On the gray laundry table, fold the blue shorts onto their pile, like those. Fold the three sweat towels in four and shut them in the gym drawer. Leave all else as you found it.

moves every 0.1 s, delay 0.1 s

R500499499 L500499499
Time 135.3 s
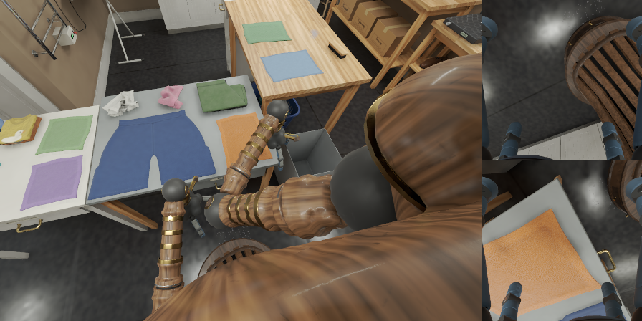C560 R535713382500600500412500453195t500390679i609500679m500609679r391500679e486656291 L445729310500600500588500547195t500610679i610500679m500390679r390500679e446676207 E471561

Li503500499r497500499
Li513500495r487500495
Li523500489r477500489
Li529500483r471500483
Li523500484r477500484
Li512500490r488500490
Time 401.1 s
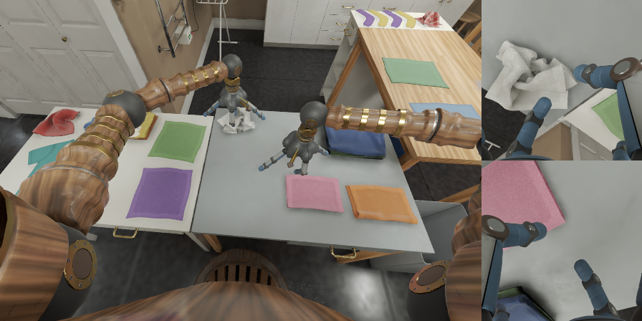C558 R556683359500600500475500597061t500460679i644500659m500540679r354500657e644585310 L492686427500600500491500400050t500535679i646500657m500465679r356500660e418601353 E505558

L500500499
L497504500
L495509500
L494514501
L493516501
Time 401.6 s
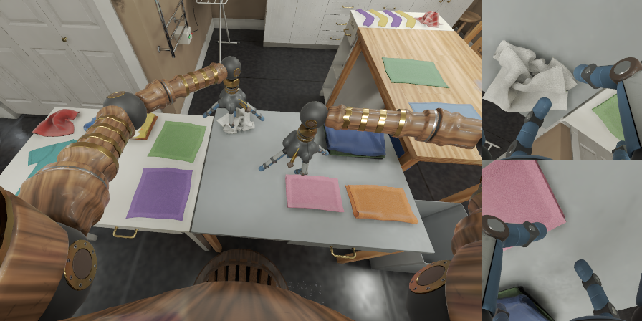C558 R556683359500600500475500597061t500460679i644500659m500540679r354500657e644585311 L490690427500600500491500400050t500535679i646500657m500465679r356500660e418603352 E505558

L493518502
L495520502
L497521500
L498520500e511506499
L498519500
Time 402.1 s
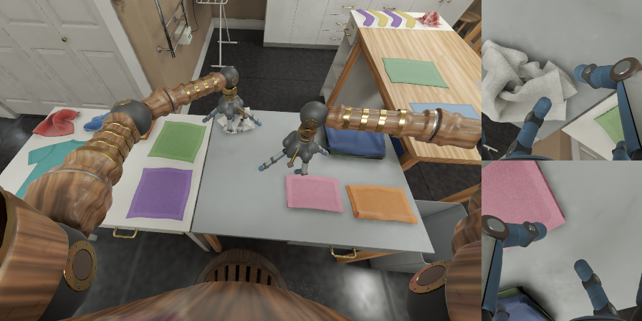C558 R556683359500600500475500597061t500460679i644500659m500540679r354500657e644585311 L488700429500600500491500400050t500535679i646500657m500465679r356500660e420608351 E505558

L498518499
L499516499
L499512499
hold
L499501498
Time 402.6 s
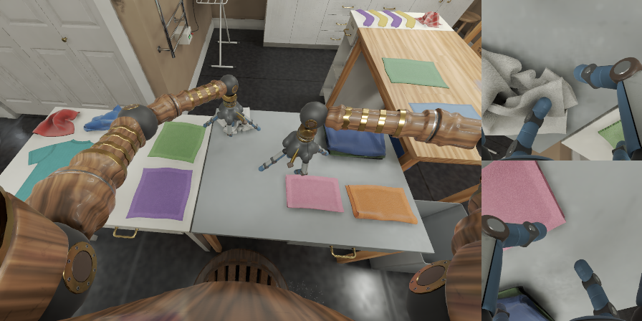C558 R556683359500600500475500597061t500460679i644500659m500540679r354500657e644585311 L488710429500600500491500400050t500535679i646500657m500465679r356500660e424611350 E505558

hold
hold
Lm500501500
L500500499
hold
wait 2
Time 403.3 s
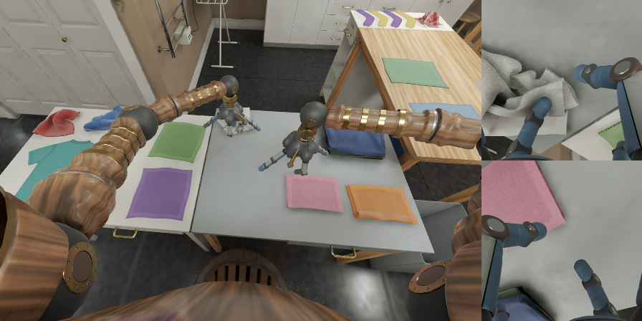C558 R556683359500600500475500597061t500460679i644500659m500540679r354500657e644585311 L488710429500600500491500400050t500535679i646500657m500466679r356500660e424612350 E505558

L499500498
Lm501500501
L499500499
hold
hold
Lm500499500
L499500498
Lm499499500
L499500499
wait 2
L500500493
L501499487
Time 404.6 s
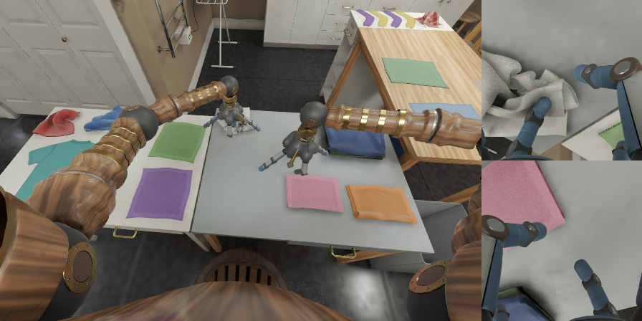C558 R556683359500600500475500597061t500460679i644500659m500540679r354500657e644585311 L488710429500600500491500400050t500535679i646500657m500465679r356500660e424612350 E505558

L502499483
L502500482
L503500480m500500499
L503499480
L504500478
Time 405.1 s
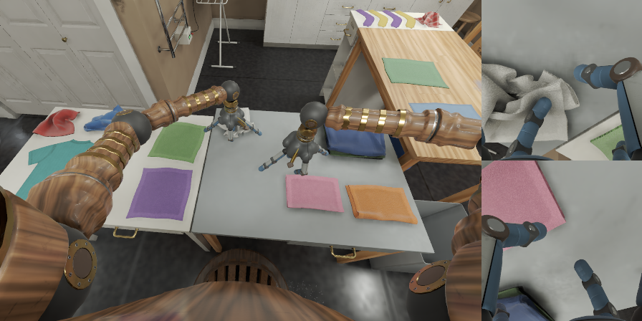C558 R556683359500600500475500597061t500460679i644500659m500540679r354500657e644585311 L489710421500600501491501400051t500535679i646500657m500465679r356500660e418615347 E505558

L504500477e493503497
L504500476m501501500
L504499475
L504500473
L504499473
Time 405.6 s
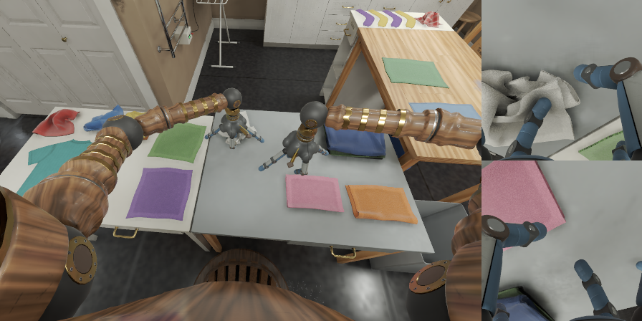C558 R556683359500600500475500597061t500460679i644500659m500540679r354500657e644585311 L492710408500600501491501400051t500535679i646500657m500464678r356500660e411617344 E505558

L504499473m500501501e495504496
L505500472e495503496
L505500472m500502500
L505500472
L504500473
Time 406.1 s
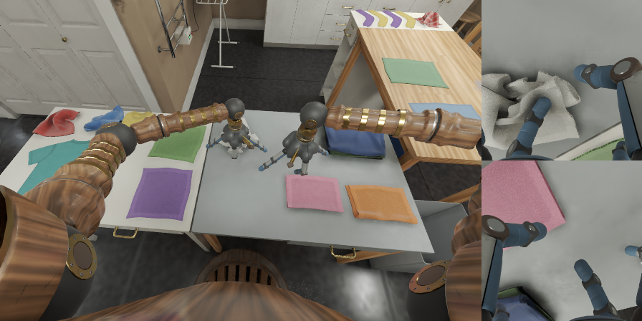C558 R556683359500600500475500597061t500460679i644500659m500540679r354500657e644585311 L495710392500600501491501400050t500535679i646500657m500465679r356500660e405622339 E505558

L504500473
L505500473e498504497
L504500474
L504500476
L504500477
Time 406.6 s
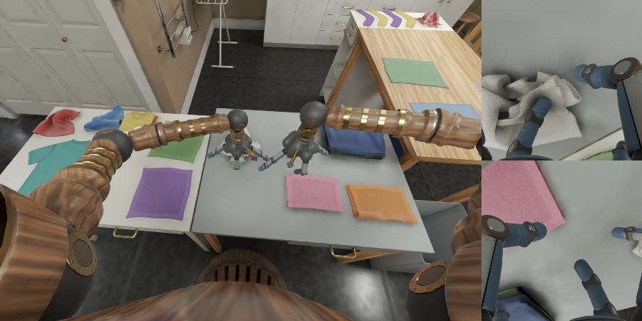C558 R556683360500600500475500597061t500460679i644500659m500540679r354500657e644585311 L497710379500600501491501400050t500535679i646500657m500466679r356500660e402624337 E505558

L504499478
L503500479
L503500480e500502499
L503500482
L502500484
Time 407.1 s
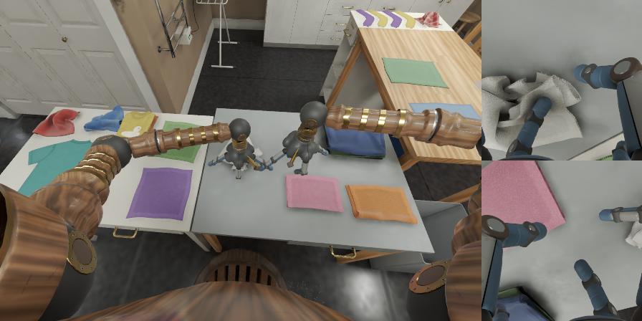C558 R556683360500600500475500597061t500460679i644500659m500540679r354500657e644585311 L500710367500600501491501400050t500535679i646500657m500466679r356500660e401627334 E505558

L502500486
L501499491
hold
Lm500500499
hold
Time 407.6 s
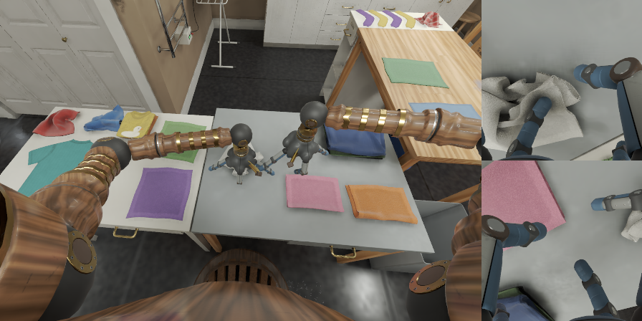C558 R556683360500600500475500597061t500460679i644500659m500540679r354500657e644585311 L500710363500600500491500400050t500535679i646500657m500466679r356500660e401628333 E505558

hold
hold
L498493500500499500500t500504500m500495501
L496486500500498500500
L494482501500497500500m500495501
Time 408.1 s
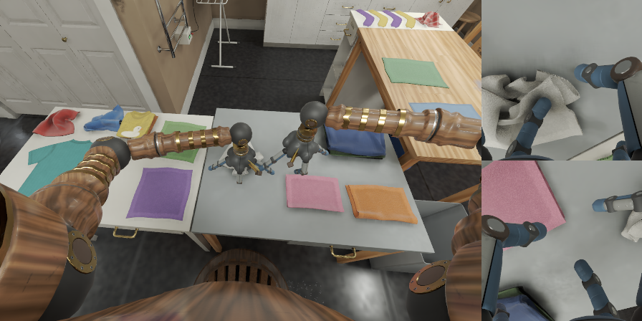C558 R556683360500600500475500597061t500460679i644500659m500540679r354500657e644585311 L500708363500600500492500400054t500537679i646500657m500464678r356500660e400628333 E505558

L491481502500496500500m500498500
L487481503500496500500e491491501
L484482505500496500500m500501500
L480483506500495500500
L476485507500495500500
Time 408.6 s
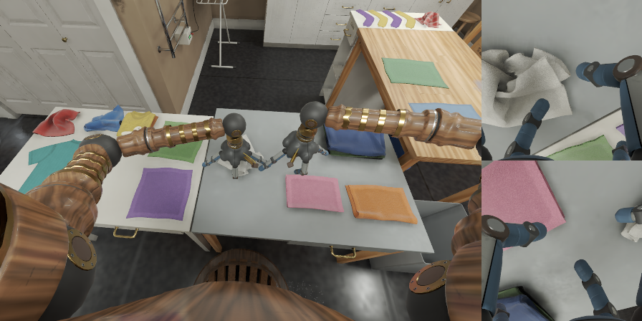C558 R556683360500600500475500597061t500460679i644500659m500540679r354500657e644585311 L494698365500600500499500400058t500539679i646500657m500461679r356500660e395624333 E505558

R499499499 L475488508500495501500
L475490508499495501500e485493496
L475492508499495500500e484493495
L476494508500495500500e485495493
L478495507500495500500e488496494
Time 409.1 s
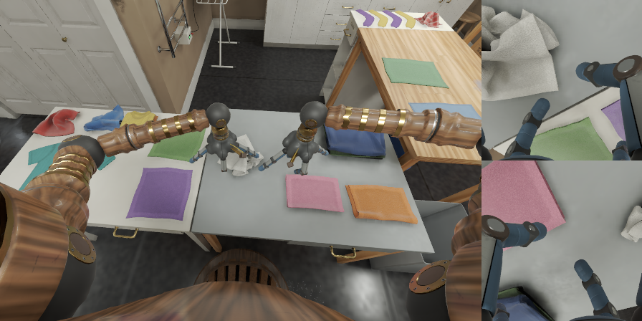C558 R556683360500600500475500597061t500460679i644500659m500540679r354500657e644585311 L480693370500600500509500400058t500539679i646500657m500461679r356500660e385621329 E505558

L480496506500496500500
L482497506500497500500
L485498505500497501500
L491499502
hold
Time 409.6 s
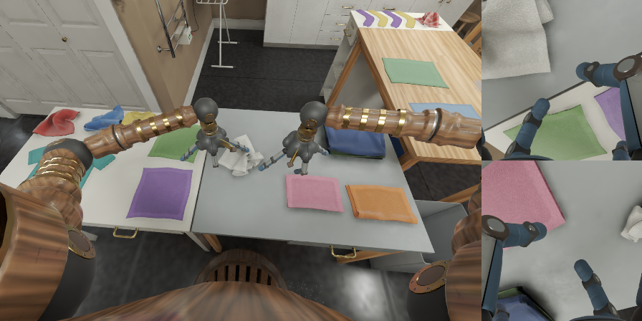C558 R556683360500600500475500597061t500460679i644500659m500540679r354500657e644585311 L470691374500600500516500401058t500539679i646500657m500461679r356500660e378619325 E505558

L500500499
hold
hold
hold
R498500507t500502499i502500498m500497499
R496500516t500506498i499500500m500491497r503500502
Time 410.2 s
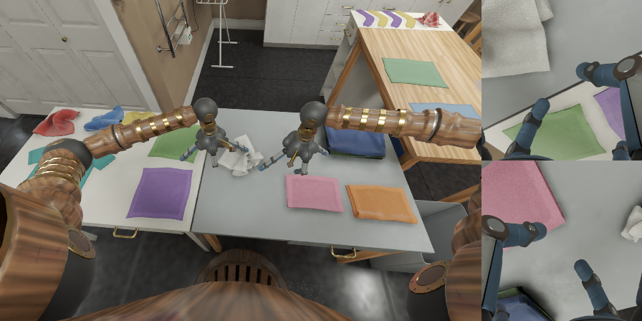C558 R556683360500600500475500597061t500460679i644500659m500540679r354500657e644585311 L470691374500600500516500401058t500539679i646500657m500461679r356500660e378619325 E505558

R494500522500499500500t500502499i502500498m500497499r501500500
R493501524t500505498i501500499m500492497r502500502
R491501525500499500500t500497502i505500496m500504502r498500498e483500517
R490502526t500497502
R488503529501499500500i505500496
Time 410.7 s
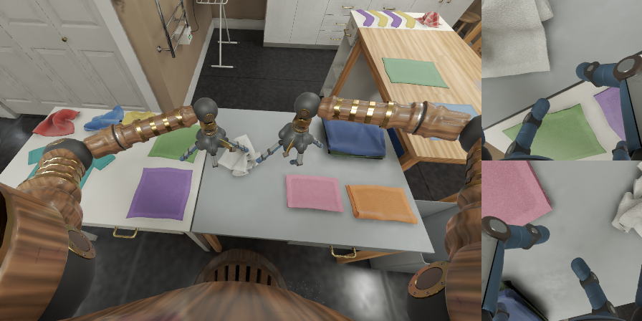C558 R552683373500600499473501596052t500463678i642500661m500535677r356500659e635585320 L470691373499600500516500401058t500539679i646500657m500461679r356500660e378619325 E505558

R486504529r495500496
R484504530501499500500r495500496
R482505530501498500500e471504521
R478506530e468505521
R475506528501499500500e466506520
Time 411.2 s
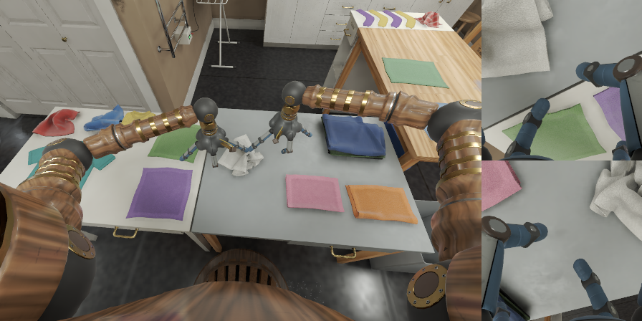C558 R545686388500600499471501596057t500461679i646500658m500538679r355500658e625588328 L470691373499600500516500401058t500539679i646500657m500461679r356500660e378619325 E505558

R471507525501499500500e463507520
R469508523502499500500e462507519
R468508521502499500500e461509517
R467507519501499500500e460508515
R467508516501498500500e461507513
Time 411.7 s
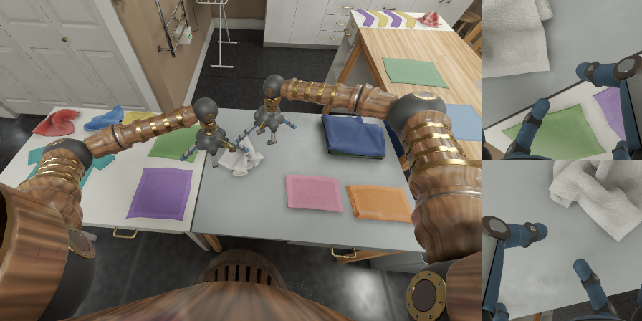C558 R529691403500600499470501595057t500461679i646500658m500538679r354500658e606591338 L471691373499600500516500401058t500539679i646500658m500461679r356500660e379619325 E505558

R469510515e461509511
R471512514501499500500e461510509
R473514513e462510506
R479519509501499501500e468513503
R486523504
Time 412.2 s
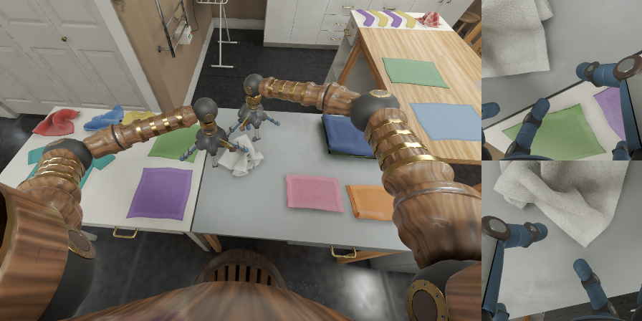C558 R512697412500600499467501595057t500461679i646500658m500538679r354500658e585595344 L471691373500600500516500401058t500539679i646500658m500461679r356500660e379619325 E505558

R493525502501499500500
R496524500
R498522500
R500519499501499500500
R501511499
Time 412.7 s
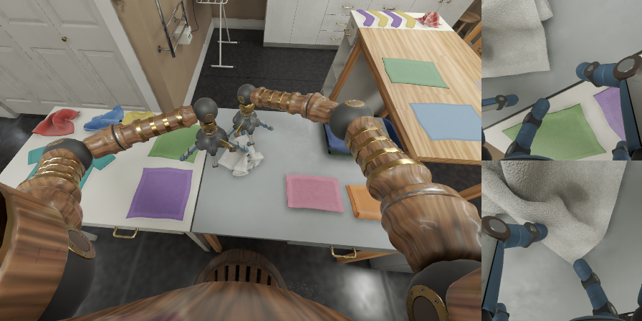C558 R507712414500600499466501594057t500461679i646500658m500538679r354500658e574604342 L471691373500600500516500401058t500539679i646500658m500461679r356500660e379619325 E505558

hold
hold
hold
hold
hold
